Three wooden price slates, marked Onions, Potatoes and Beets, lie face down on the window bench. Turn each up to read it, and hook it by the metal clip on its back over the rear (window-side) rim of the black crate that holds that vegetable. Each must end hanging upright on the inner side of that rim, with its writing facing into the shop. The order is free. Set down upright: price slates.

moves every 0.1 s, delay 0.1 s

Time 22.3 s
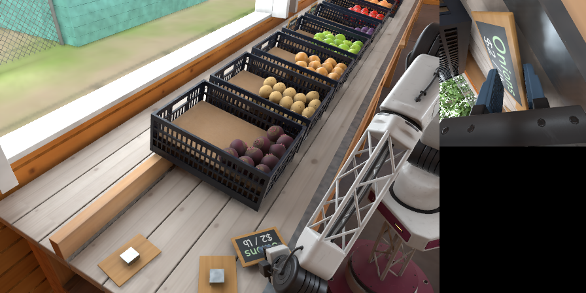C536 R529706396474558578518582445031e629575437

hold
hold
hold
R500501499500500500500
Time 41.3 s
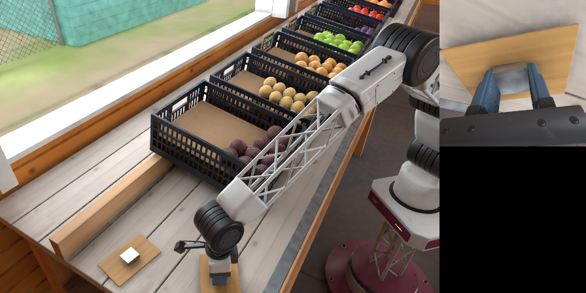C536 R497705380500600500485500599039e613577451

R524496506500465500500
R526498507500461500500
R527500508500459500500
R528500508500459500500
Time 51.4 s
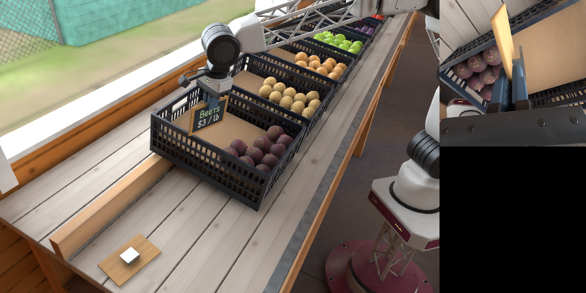C536 R486627477485598508429483569004e645552499

R475494555503488500500
R477496553503489499500e483510515
R480501549503491499500
R484505545502494500500
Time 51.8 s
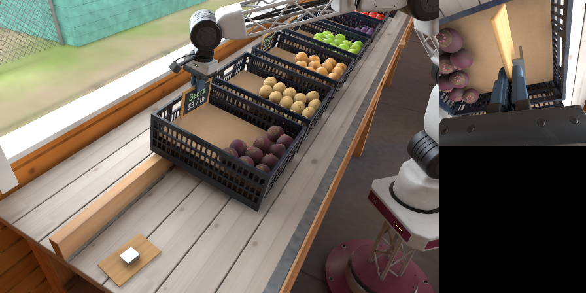C536 R475625500485598509418482555004e637555505

R488511540501496500500
R491515536
R494516531
R496513525
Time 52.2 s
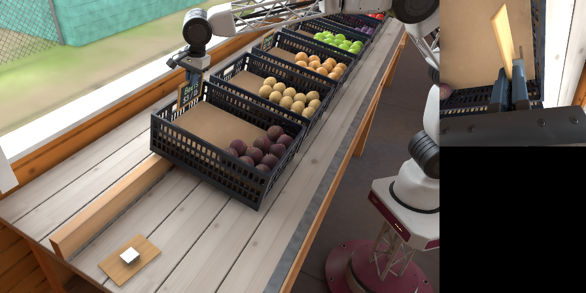C536 R471629515484598509416482550004e633557509

R497509518
R498506512
R499503505
hold
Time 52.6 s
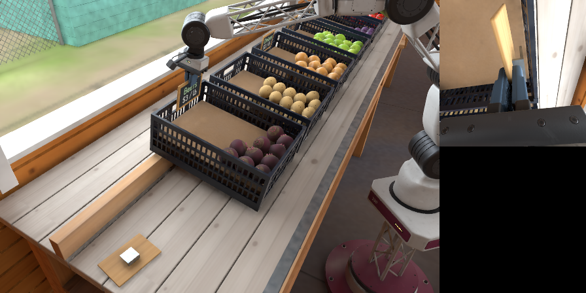C536 R469634524484598509416482550004e631559512

R500500500
hold
hold
R496500502
R492500504
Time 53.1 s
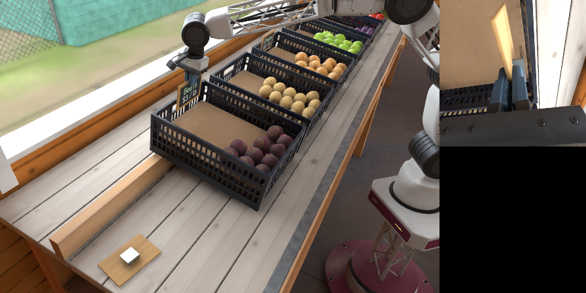C536 R469634524484598510416481550004e631559512

R488500507
R486500508
R487503507
R490509506
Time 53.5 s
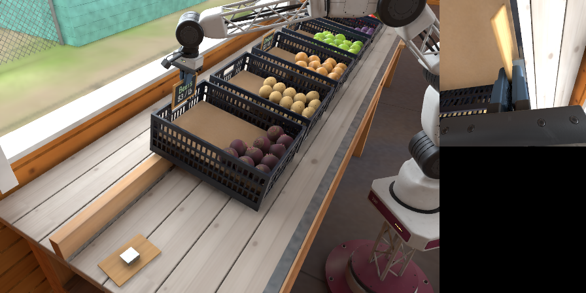C536 R463634527484598509416482551004e626561513

R494514504
R496515502
R497517502
R497517502
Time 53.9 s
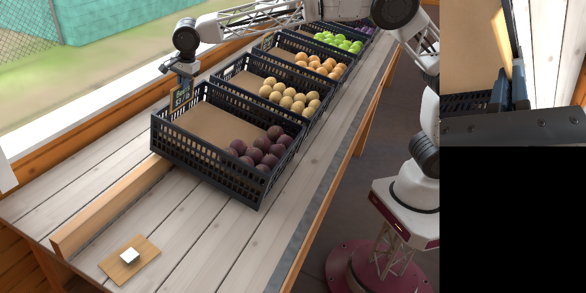C536 R462640528485598509415482551004e623563514

R498514501
R498510500
R499505500
hold
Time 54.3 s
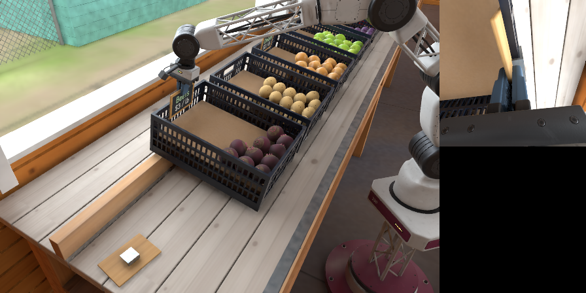C536 R461645529484598509416482550004e622564514

hold
R500501500500500500522
hold
hold
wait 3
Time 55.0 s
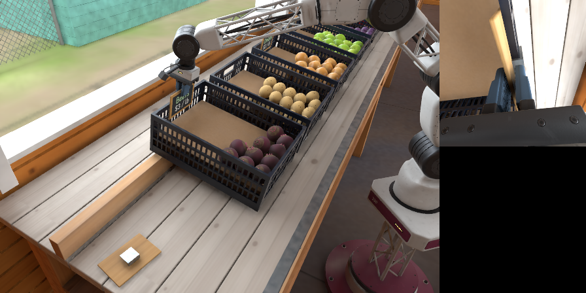C536 R461645529484598509416482550025e622564514

R500499500
R501495500
R502489499
R502482495500501500500
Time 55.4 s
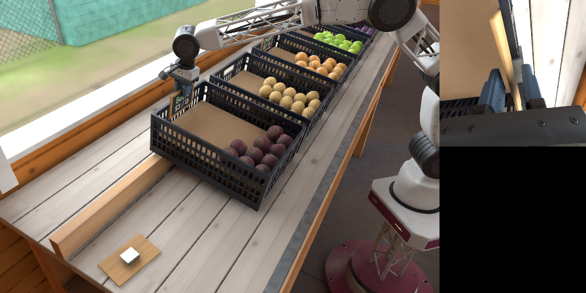C536 R461644529484598509416482550026e623564514

R502477490500503500540
R500477479499508500540
R496482468499513499540
R491492455499517498540
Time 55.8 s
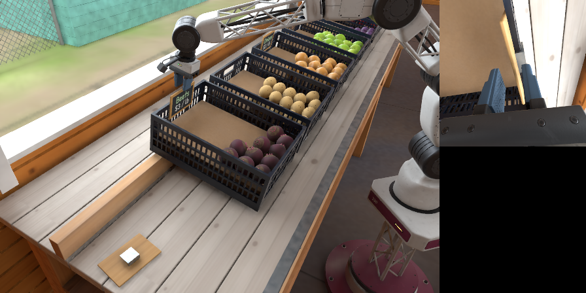C536 R462636524485598510419482555026e624562512

R488500446498521498537
R487504441498524499500
R486506439498526499500
R485507437498526498500
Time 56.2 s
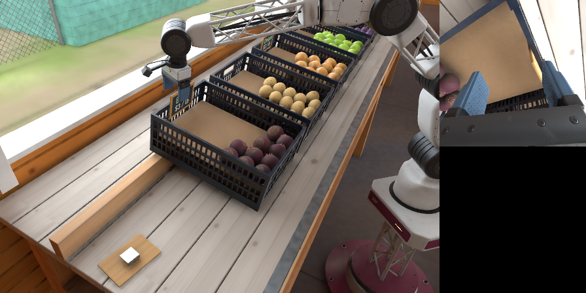C536 R457634503490599511438485577076e617565504

R485507437497525498500
R485507437497525499500
R485508437497525500500
R485507437497525500500
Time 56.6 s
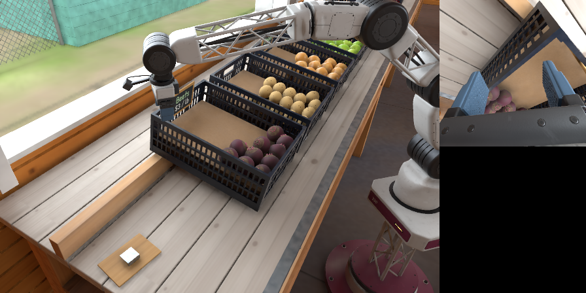C536 R450638472497599510476490596076e604575491

R485506438497525500500
R485511439497525500500
R485515441497524500500
R486522446497521500500
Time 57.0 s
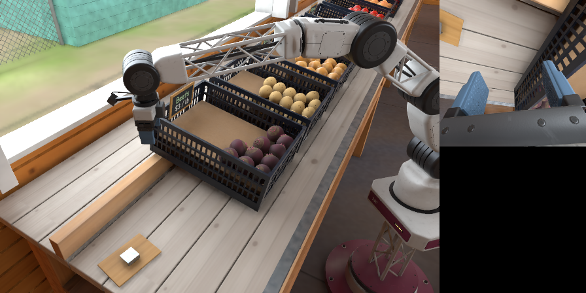C536 R445641449500600507508493599076e597582482

R488531450498518500500
R490541457498515501500
R491548460498513501500
R490552463498512501500
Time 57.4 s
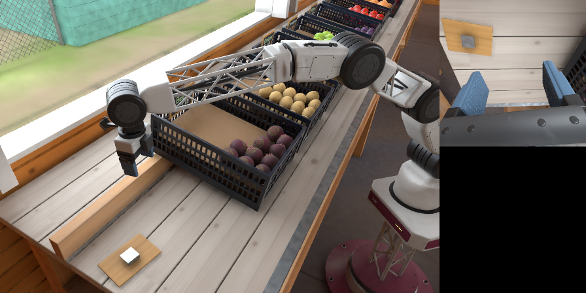C536 R439656426501600503538496593076e586596470

R491553463499511501500
R491553464499511501500
R491552464499511501500
R491552466499511501500e485536481
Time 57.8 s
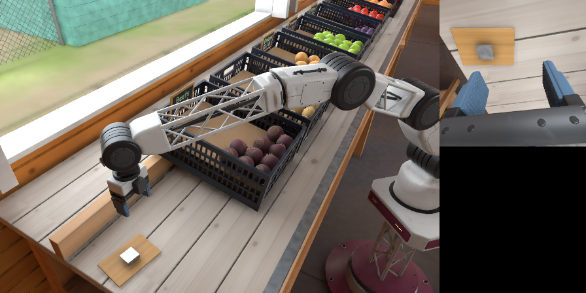C536 R435678410501600502553498585076e579608461

R492550469499510501500
R494543475499507501500
R496534482499505501500
R497523491499503500500
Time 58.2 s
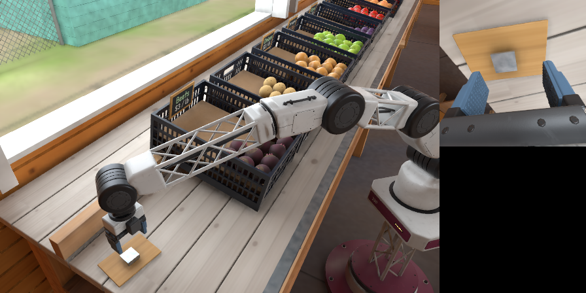C536 R432696398500600501563499578076e575619455

R499514496
R499505499
hold
hold
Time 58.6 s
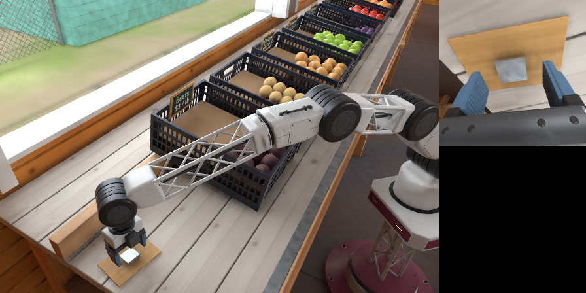C536 R432703396500600500565500576076e574623454

R500500500
hold
R500503500500501501500
R500508500
R500512500500500500500
R500513500
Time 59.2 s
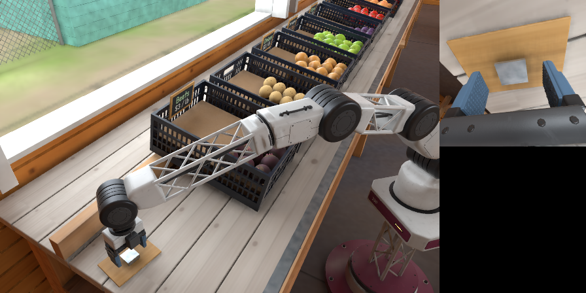C536 R432705396499600500565500576076e574623454

R500510500
hold
hold
R500500500500500500460
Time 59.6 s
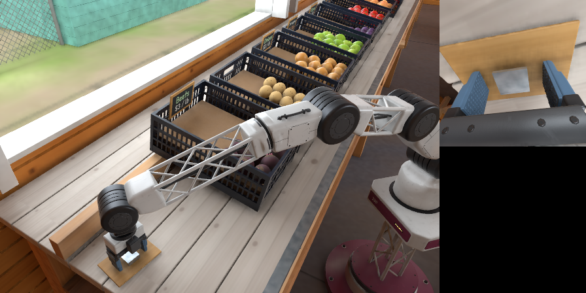C536 R432709396500600500565500576076e573625453

R500501500500500500460
R500501500500500500460
R500500500500500500460
R500500500500500500460
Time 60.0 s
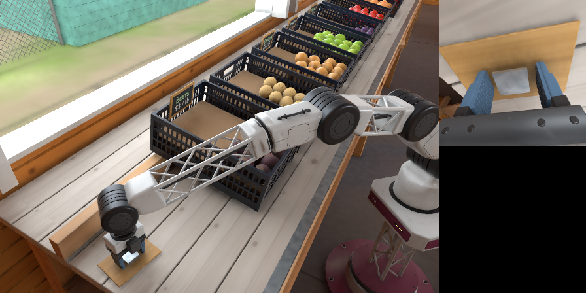C536 R432709396500600500565500576045e573625453

R500500500500500500460
R500500500500500500490
R500500500500500500490
R500500500500500500490
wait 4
R502496500
R505493500
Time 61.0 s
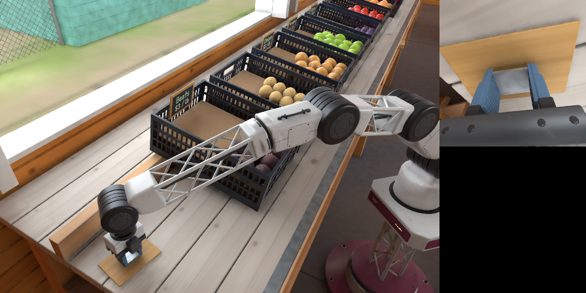C536 R432709396500600500565500576039e573625453

R516490501
R528490502500499500500
R540491502500498500500e528453505
R549496502500498500500e531444504
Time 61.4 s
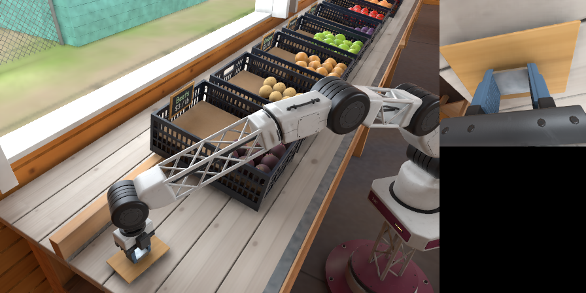C536 R443705396500600500564500577039e581611455

R555498502500498500500e535447505
R558499503500498499500
R560499504500497499500
R563499504500497499500
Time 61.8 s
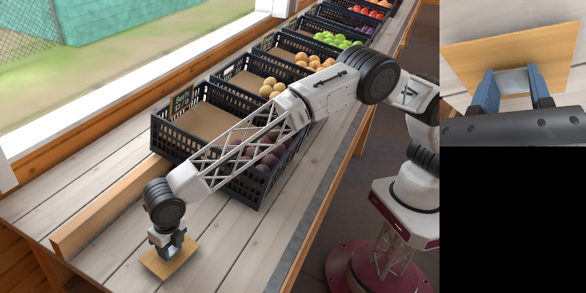C536 R467704398499600500561501579039e597591458

R564499503500497499500
R565500503
R565500503500498500500
R565499503500497500500
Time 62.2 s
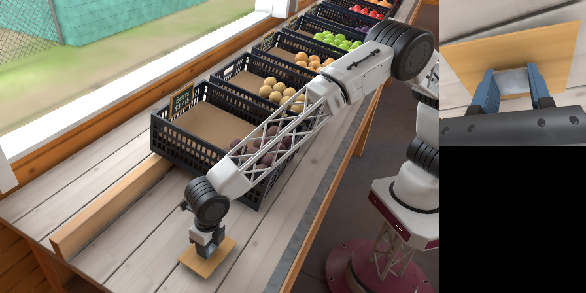C536 R495704399499600499559501581039e616576461

R565500503501497499500
R565499504501497499500
R565499503500497499500
R564499503500497499500
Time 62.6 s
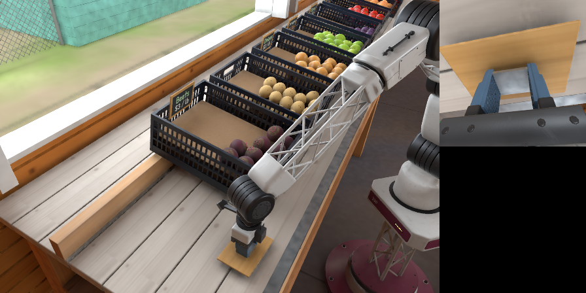C536 R519704401499600500555500583039e629568464

R561501503500497500500
R555502503500498500500
R543506502500498499500
R527508501
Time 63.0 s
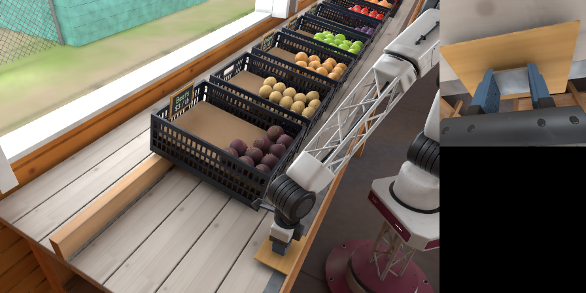C536 R544705402499600500552501585039e646560469

R514509500
R506507500
R501505500500500500517
hold
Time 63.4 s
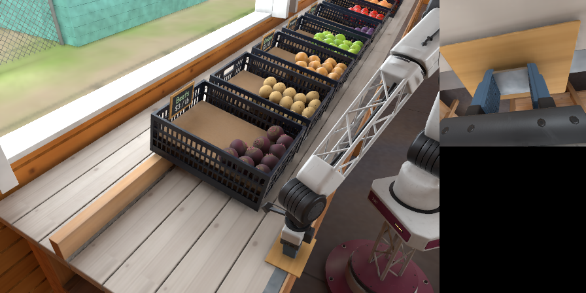C536 R549708402500600500551500586039e650559470

hold
hold
hold
hold
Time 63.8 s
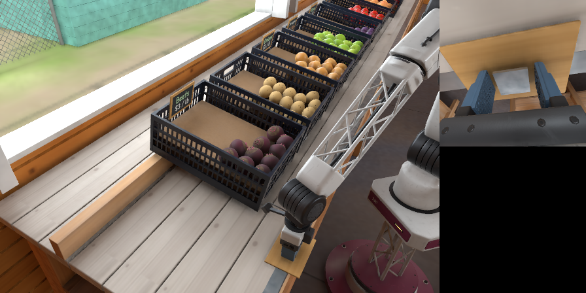C536 R549709402500600500551500586056e649559469

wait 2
R500496500
R501492499501499501500
R504489498503496504500
R507488496505491507500
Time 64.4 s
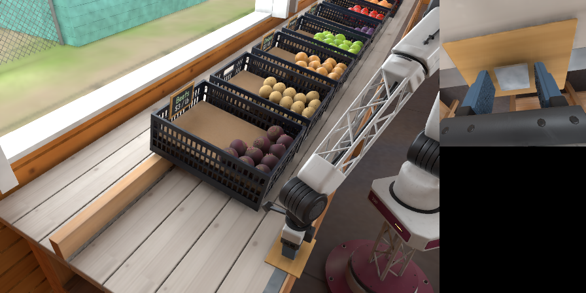C536 R550706402497600502549500587056e651558470

R511490493509486511500
R515493491513481514500
R518497490516478516500
R519498489518478516500
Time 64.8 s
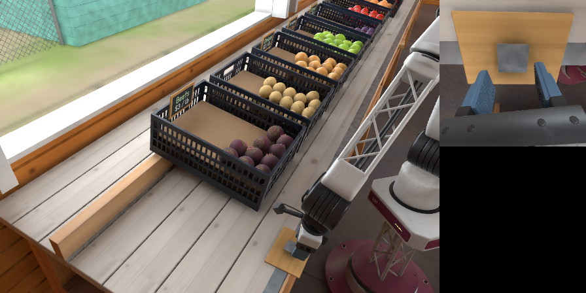C536 R556703399476596515526491596056e660556469

R519499488521478516500
R519500489522478515478
R516500491524479514500
R511502493526481513500
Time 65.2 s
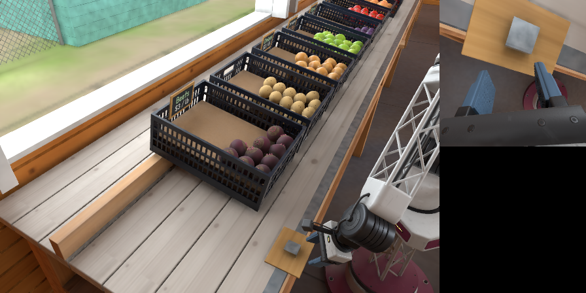C536 R562702395452583530502467595056e666557465

R505505496527483512500
R502507499528484512500
R499508501529486511500
R498508501530487510500
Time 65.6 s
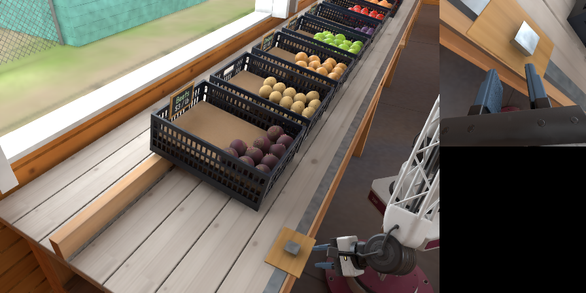C536 R564705393428554544489428569034e666563455

R498508501531489509500
R498508502532492509500
R498509502532494509500
R497508502530495508496
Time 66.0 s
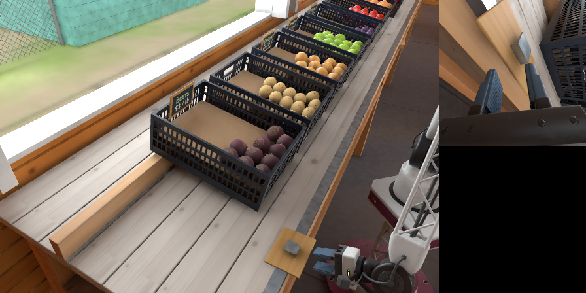C536 R564708394418525551492406534034e662569446

R493506504525497507500
R488504507518499505500
R484503510510500503500
R483501511504500501500
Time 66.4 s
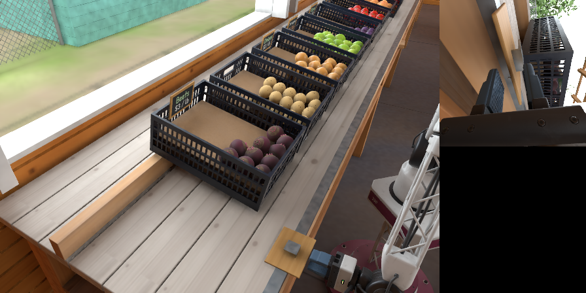C536 R560710395414502551499400502030e655577437

R486500509
R491500506501500500500
hold
R499501501500500500500
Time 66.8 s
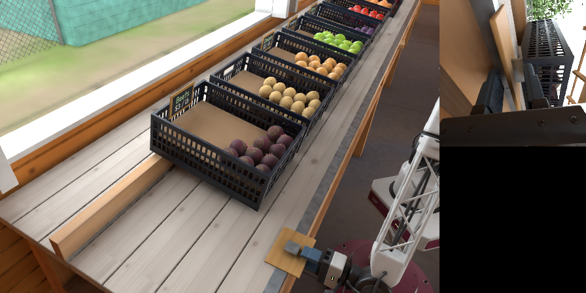C536 R555710399414500551500400500030e651578438

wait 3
R500500501500500500470
hold
R500500500
hold
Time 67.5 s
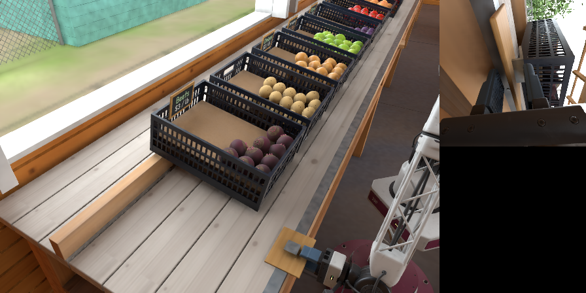C536 R555710399414500551500400500018e651578438

hold
hold
R500497500
R500492500
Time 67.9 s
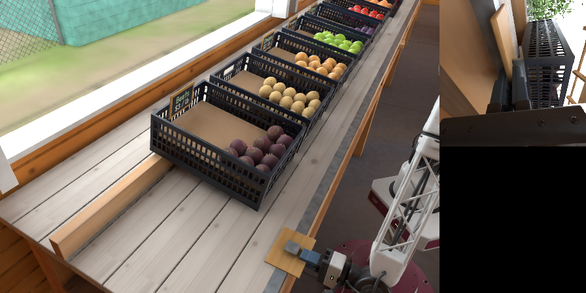C536 R555710399414500551500400500004e651578438

R498485501498501499500
R494477503495502497500
R489469506491503494500
R483465510486505491500
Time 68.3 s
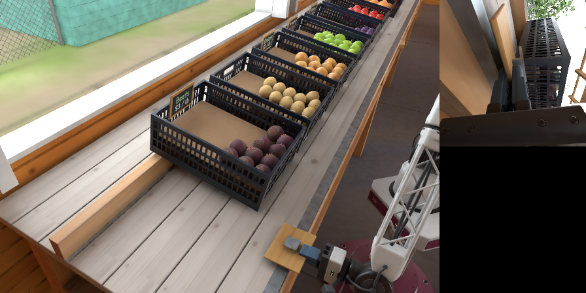C536 R554704399415503552498400503004e653574442

R478462512482508489500
R474461514478509486500
R472461515476510485500
R472461515475510484500
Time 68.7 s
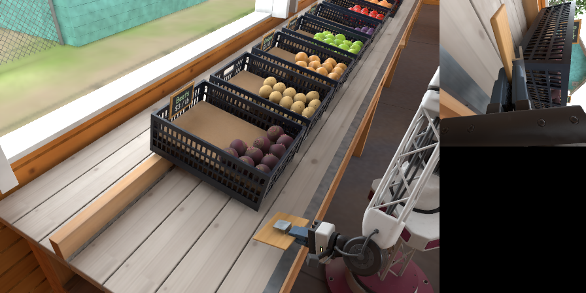C536 R544687405425535556482407533004e660559460

R472461514475510484500
R472461514475510485500
R472460513475510485500
R472460512475510485500
